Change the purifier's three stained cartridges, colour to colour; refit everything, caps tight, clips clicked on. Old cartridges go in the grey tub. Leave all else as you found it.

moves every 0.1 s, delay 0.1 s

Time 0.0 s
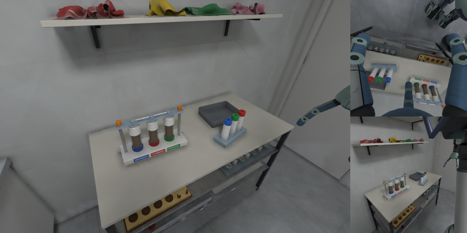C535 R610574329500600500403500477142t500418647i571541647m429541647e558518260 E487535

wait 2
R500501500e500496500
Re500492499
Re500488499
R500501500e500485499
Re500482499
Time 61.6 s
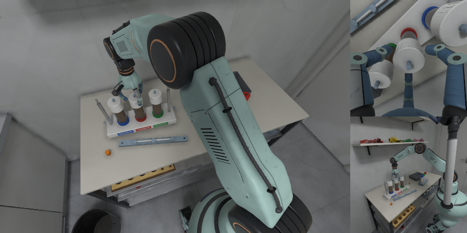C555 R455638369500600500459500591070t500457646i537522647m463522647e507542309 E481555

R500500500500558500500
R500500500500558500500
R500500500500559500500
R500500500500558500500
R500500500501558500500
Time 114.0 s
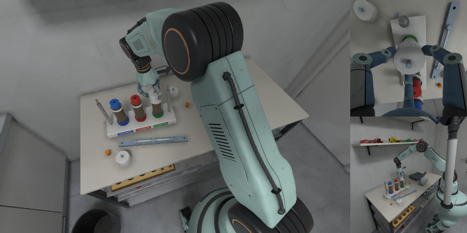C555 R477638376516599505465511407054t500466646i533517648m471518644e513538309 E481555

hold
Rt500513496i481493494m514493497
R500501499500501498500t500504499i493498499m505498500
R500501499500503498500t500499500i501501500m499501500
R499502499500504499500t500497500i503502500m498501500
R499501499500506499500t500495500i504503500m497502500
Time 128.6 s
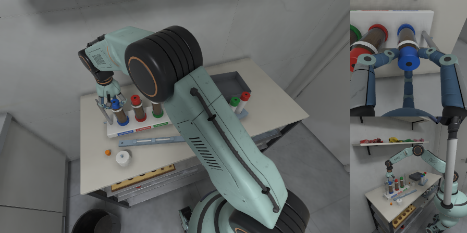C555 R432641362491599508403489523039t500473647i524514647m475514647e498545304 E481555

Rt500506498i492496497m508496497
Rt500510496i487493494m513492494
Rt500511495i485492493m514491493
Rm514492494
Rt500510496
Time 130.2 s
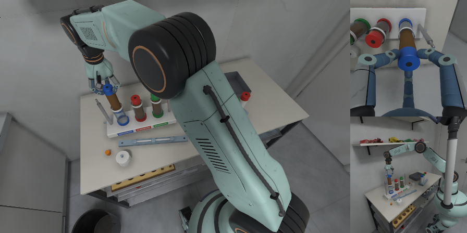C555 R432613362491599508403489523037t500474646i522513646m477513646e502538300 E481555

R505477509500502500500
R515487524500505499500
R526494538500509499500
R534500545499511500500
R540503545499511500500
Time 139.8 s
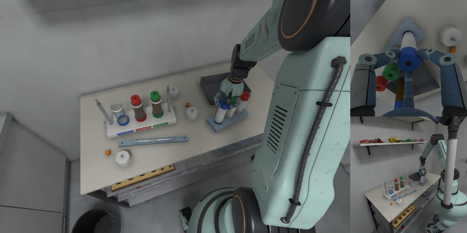C555 R560641367500600500436500577037t500474646i523514646m477513646e552521300 E481555

R460474496500491500500t500509497i489493496m511494496
R450477494500490500500i488492495
R446480492500490500500
R445481490500489500500
R445482488500489501500i488493495
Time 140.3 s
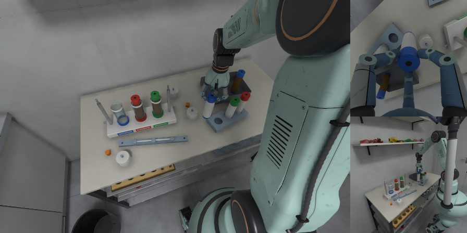C555 R536628363501600501424500565037t500474646i523513646m477513646e544516291 E481555

R446483487500489501500
R446483487499489501500
R445482487499488501500
R445483488500488501500
R445484490500488501500
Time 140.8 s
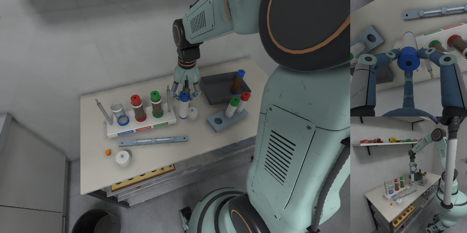C555 R506618356501600501412500547037t500474646i523513646m477513646e536515285 E481555

R444484491500488500500
R443484493500487500500
R443485496499487501500
R442486500499488501500
R443488504500488501500
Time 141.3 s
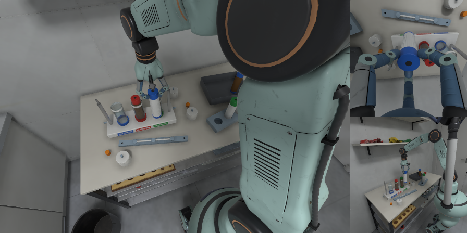C555 R475610352501600500403501525037t500474646i523513646m477513646e524519289 E481555

R443490508500488501500
R444492512500489501500
R445495517500489501500
R448498520500490501500
R457503520501493501500
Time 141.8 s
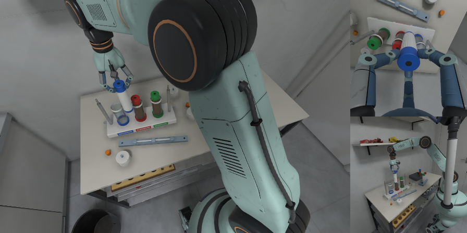C555 R443605357501600500400501503037t500474646i523513646m477513646e504536300 E481555

R470506516501496501500
R485504509
hold
hold
R500499500
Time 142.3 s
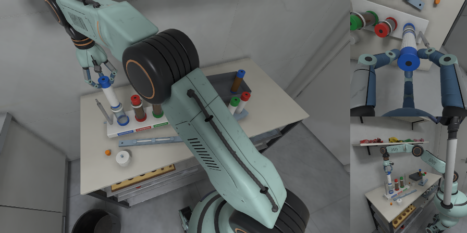C555 R432607363500600500400500498037t500474646i523514646m477513646e497546304 E481555

hold
hold
R499503500500500499500
R498506500
R498508500
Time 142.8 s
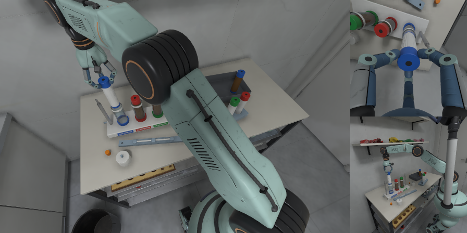C555 R432609363501600501400501498037t500474646i523514646m477513646e496547305 E481555

R500508500
R501505499
hold
hold
hold
R500514500
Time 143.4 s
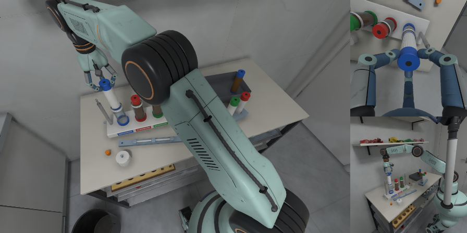C555 R432611363501600501400501498037t500474646i523514646m477513646e496547304 E481555

R500528500500501499500
R500535500
R500536500500500500500
R500535500
R501534500
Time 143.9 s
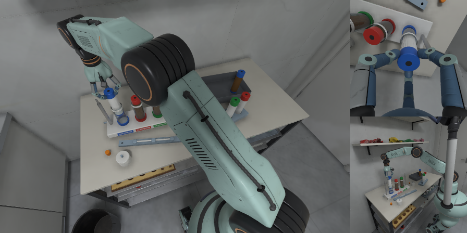C555 R432627363502600500400502498037t500474646i523514646m477513646e495550306 E481555

R501529500
R500522500
R500516499
R500512500
hold
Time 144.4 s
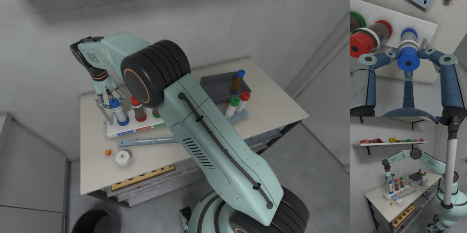C555 R432640362502600500400502498037t500474646i523514646m477513646e493553307 E481555

R500501500
Rt500510496m511493495
hold
R500501500499500500500t500507497i491495497m508495497
Rt500502499i497498499m503498499
Rt500499500i501500500m499501500
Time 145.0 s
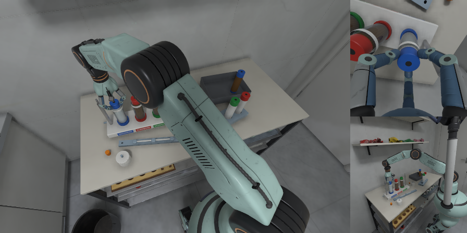C555 R432641363501600500400501498037t500473646i523514646m477513646e493554308 E481555

Rt500497500i503502500m497502500
Rt500495500i504503500m496503500
Rt500490500i509505500m492505500
Rt500492500i507504500
hold
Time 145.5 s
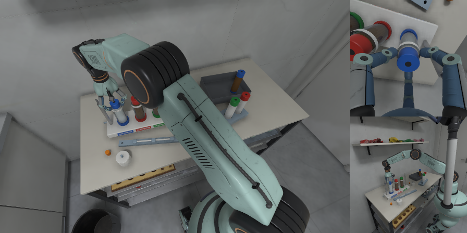C555 R432641362501600500400501498055t500464646i531518646m470517646e493554308 E481555

Rt500499500
hold
hold
R500488500
R502476500
R510475502500503500500
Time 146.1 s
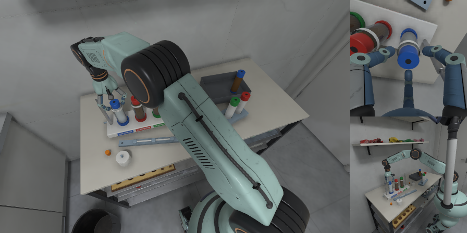C555 R432636362501600500400501498059t500463646i532519646m468519646e494552307 E481555

R520482506500507500500
R535487510500512501500
R547492512500516501500
R544498512500514500500
R531503509500509500500
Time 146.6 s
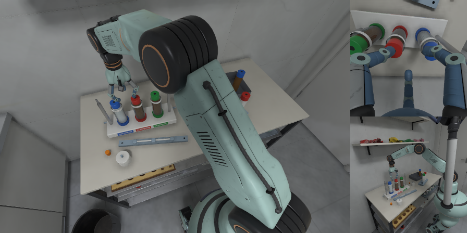C555 R451630368500600500402500520059t500463646i532519646m468519646e506541307 E481555

R515504505
hold
hold
R500500499
hold
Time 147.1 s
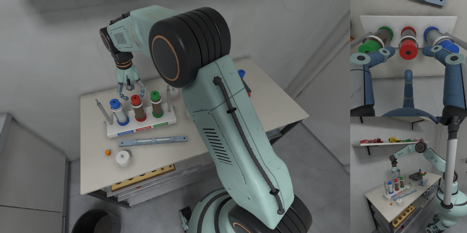C555 R455631369500600500403500523059t500463646i532519646m468519646e508539307 E481555

R500501500
R500511500
R500521500500501500500
R499523500
R500518500
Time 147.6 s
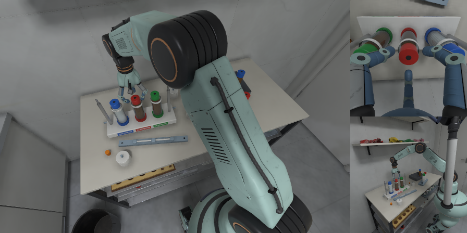C555 R455638369500600500403500524059t500463646i532519646m468519646e507542309 E481555

R500510500
hold
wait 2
Rt500504500i496498500m504498500
hold
Rt500504500i496498500
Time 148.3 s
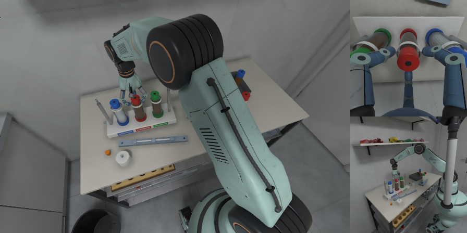C555 R455641369500600500403500524053t500466646i530518646m470517646e506542309 E481555

Rt500504500i497498500m504498500
Rt500504500i497497500m504498500
Rt500504500i497498500
Rt500504500i497498500m504498500
Rt500504500i496498500m503498500
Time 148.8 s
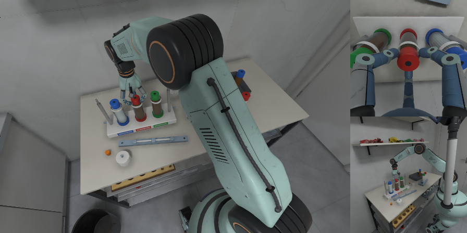C555 R455641369500600500403500524042t500472646i526515646m475515646e506542309 E481555

Rt500504500m504498500
Rt500499500i496498500m499500500
Rt500501500i499500500m501499500
Rt500505498i495497498m506496498
Rt500509497i491495496m511494496
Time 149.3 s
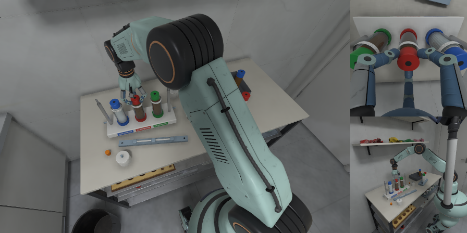C555 R455641369500600500403500524038t500473646i523513646m476514647e506542309 E481555

hold
hold
Rm509494496
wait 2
R500490500
R500479500
R500470500
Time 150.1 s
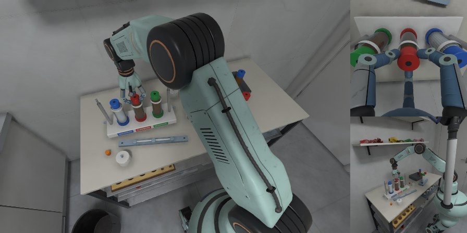C555 R455636369500600500403500524037t500474646i523513646m477514646e507541308 E481555

R500464500
R500461500t500509497i490494496m511493496
R500459500t500510496i489493495m512492494
R500459500i488493495m513491494
R501461500
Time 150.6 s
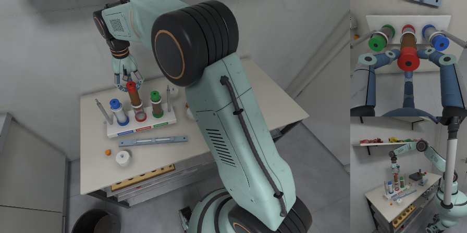C555 R455615369500600500403500524036t500474646i522513646m477514646e510536304 E481555

R502468504
R505477510500501500500
R515488525500505500500
R526495539500509500500
R536501545500511500500
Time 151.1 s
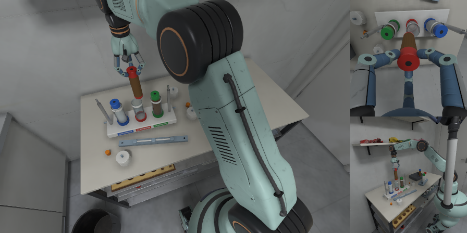C555 R461604379500600500405500531036t500474646i522513646m477514646e512539309 E481555

R542505544500512500500
R547508540500512500500
R549510534501511499500
R552512529501512499500
R554514525501512500500
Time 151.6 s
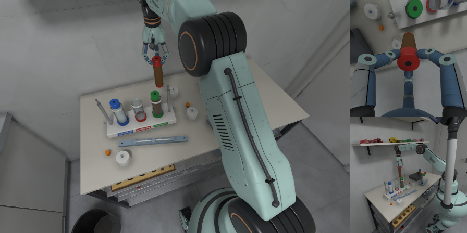C555 R487609400500600500414500552036t500474646i522513646m477513646e522546321 E481555

R556515521500512500500
R557516517500511500500
R558517514500511500500
R558516512500511499500
R558516511501510499500
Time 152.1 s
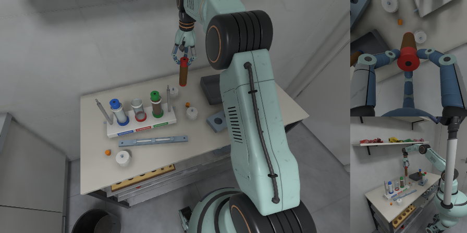C555 R518618410500600499428500569036t500474646i522513646m477513646e536547326 E481555

R558517510501510499500
R558517509500510500500
R558518510500510500500
R558519511500509500500
R558519512500509499500
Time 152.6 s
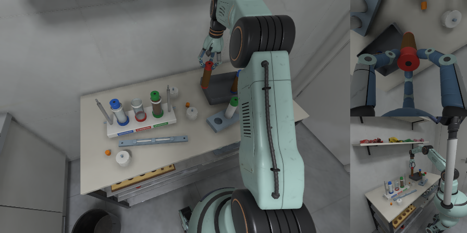C555 R550628416499600500442500581036t500474646i522513646m477513646e550551331 E481555

R557520513500509499500
R554522514501508499500
R547525514501506500500
R537527513500504500500
R521526509
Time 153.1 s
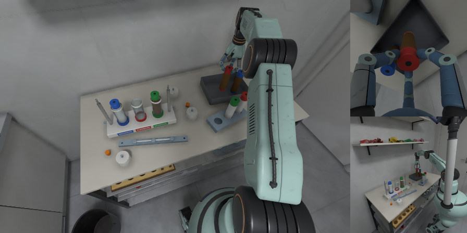C555 R577642424499600499453500588036t500474646i522513646m477513646e564570339 E481555

R507524504
R500518500
R499512499
R500505500
R500502500
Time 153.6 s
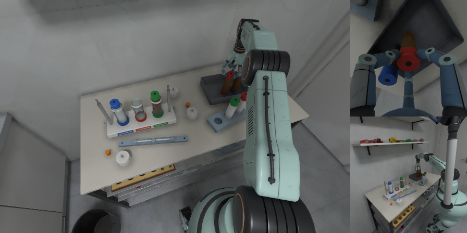C555 R579650425500600500453500588036t500474646i522513646m477513646e565575341 E481555

R500502500500501500500
hold
R500502500500500500500
Rt500508498i491494497m509493497
Rt500503499i497498499m503498499
Rt500499500i501501500m499501500
Rt500497500i503502500m497502500
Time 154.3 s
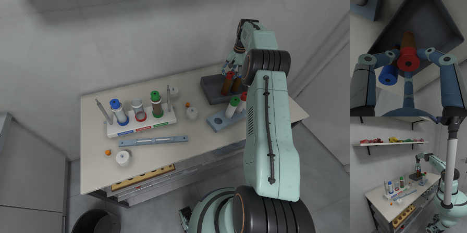C555 R580650425500600500454500589038t500473646i523513646m476514646e565574340 E481555

Rt500495500i504502500m496502500
Rt500490500i508505500m492504500
Rt500492500m494503500
hold
hold
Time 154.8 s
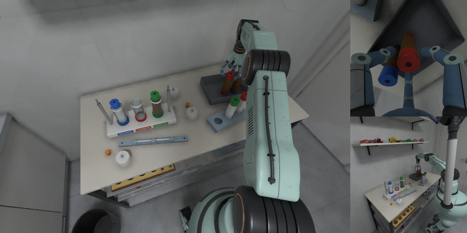C555 R579651425500600500454500589057t500463646i531518646m469518646e565575340 E481555

hold
hold
R500489500
R500479499
R502478494
R505483486500501500500
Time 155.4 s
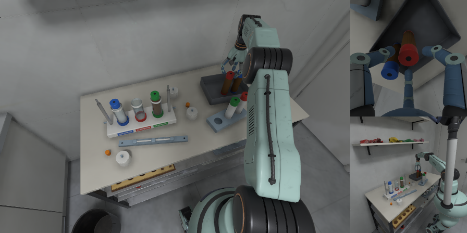C555 R580644424500600500454500589058t500463646i532519646m468518646e565570339 E481555

R509486473500503500500
R512488459500504500500
R513491451500505500500
R513495449499505500500
R512499449499505500500
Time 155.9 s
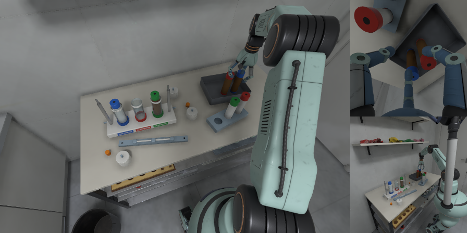C555 R586638403500600501460499592058t500463646i532519646m468518646e566543324 E481555

R511501452499504500500
R509502461499503500500
R507503472499502500500
R504503486
hold
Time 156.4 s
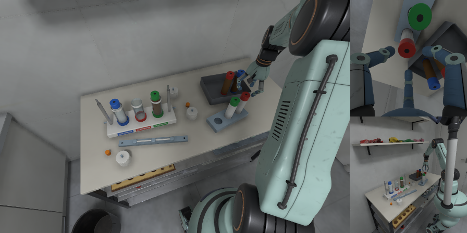C555 R591639384500600501465499594058t500463646i532519646m468518646e567532313 E481555

R500500500
hold
R500502500
R500512500
R500522500
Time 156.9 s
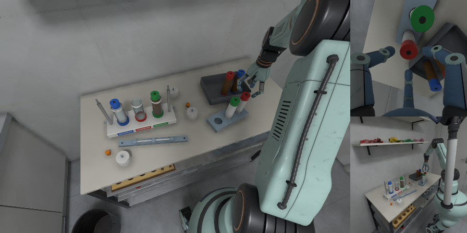C555 R591641384500600500465500594058t500463646i532519646m468518646e567533314 E481555

R500523500
R500519501
R499511500
hold
R500499500
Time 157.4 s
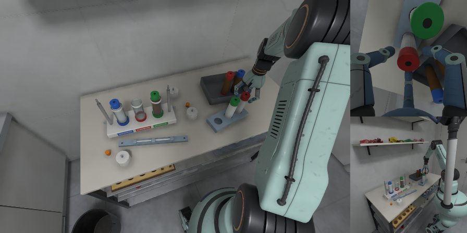C555 R591650384500600500465500594058t500463646i532519646m468518646e568536317 E481555

hold
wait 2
Rt500504500i497498500m504498500
hold
hold
Rt500504501i497498501m504498501
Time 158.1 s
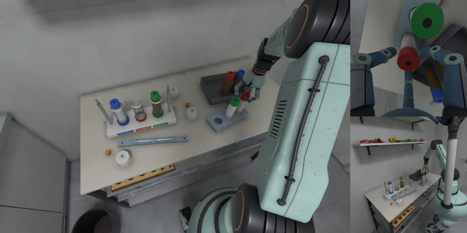C555 R591649384500600500465500594051t500467646i529517646m472516646e568536317 E481555

Rt500504501i497498501
Rt500504500i496498500m504498500
Rt500506500i495497500m505497500
Rt500506500i495497500m505497500
Rt500505500m505497500
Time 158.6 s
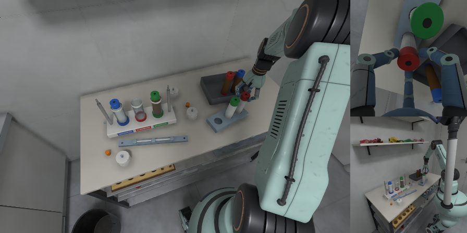C555 R591649384500600500465500594039t500473647i525514647m476514647e568536317 E481555

Rt500502499i498499499m502498499
Rt500505498i494496498m507495497
Rt500509496i489494495m511493494
Rt500511496i487493495m514492494
Rm513492494
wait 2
R500492500
R500482500
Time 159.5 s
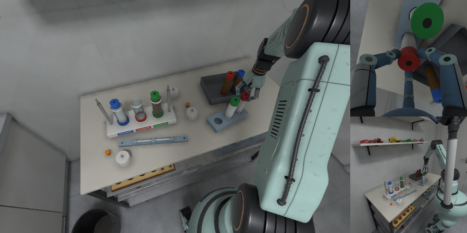C555 R591649384500600500465500594036t500474647i523513646m478513647e568536317 E481555

R498472502
R493467505500499500500
R480465513500495500500
R465466519500490500500
R454469516500488500500
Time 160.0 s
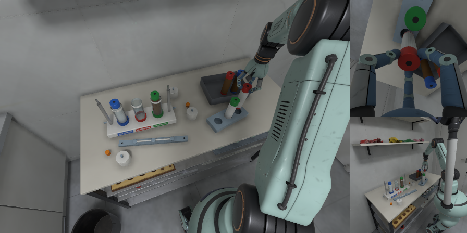C555 R585633388500600500460500592036t500474647i523513646m478513647e562531313 E481555

R449471510500488500500
R448473501500488500500
R447476493500488500500
R447478487500488501500
R447479483499488501500
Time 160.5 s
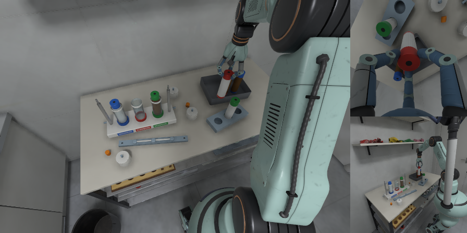C555 R556618389501600501440500580036t500474647i523513646m478513647e550525306 E481555

R448480480499489500500
R448481478500489500500
R448483477500489501500
R448484476500489501500
R448486476500489501500
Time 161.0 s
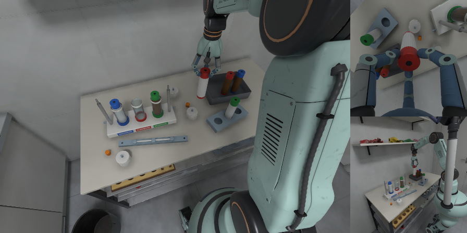C555 R527608377501600501424500565036t500474647i523513646m478513647e541518294 E481555

R448487477499489501500
R446488478499489500500
R444489480500489500500
R443491484500489501500
R442493488499489501500
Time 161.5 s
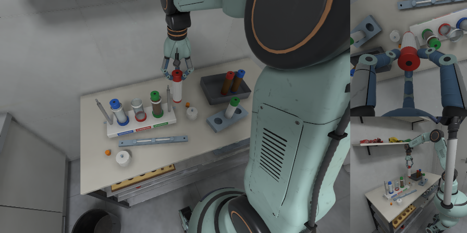C555 R497601365501600501412500547036t500474647i523513646m478513647e533517289 E481555

R442497494499489501500
R441501500500489501500
R442506508500489500500
R446510515500490500500
R458515518500494501500
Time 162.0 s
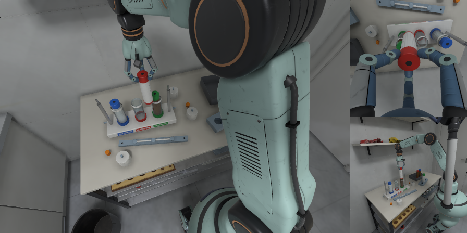C555 R465601364501600501404501528036t500474647i523513646m478513647e517528298 E481555

R472517516500497501500
R487510509
R497503503
hold
hold
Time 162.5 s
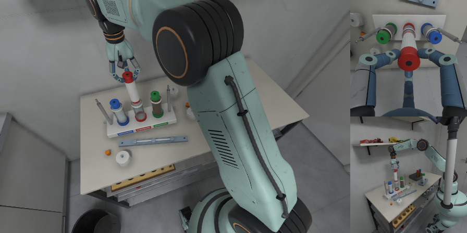C555 R455607369501600500403501524036t500474647i523513646m478513647e511535303 E481555

hold
hold
R501504500
R501508501
R500510501499500501500
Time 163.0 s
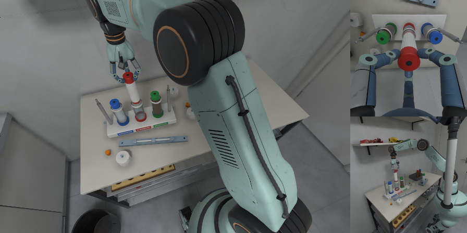C555 R455608369500600500403500524036t500474647i523513646m478513647e511535304 E481555

R500509500
R500505500500500500500
hold
hold
hold
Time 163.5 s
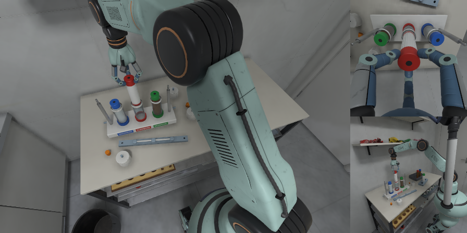C555 R455611369500600500403500524036t500474647i523513646m478513647e511535304 E481555

R500514499
R500529499
R500534500
R500534500
R500536499
